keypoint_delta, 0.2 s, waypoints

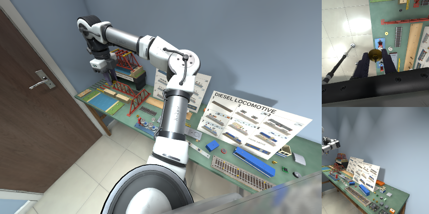R -247 311 471, 1 100 0, 36 0 93, 29. Base. Camera 675, 0 73 68, 100 0 0

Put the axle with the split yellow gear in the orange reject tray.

R500500500511500528490500473 B500491484
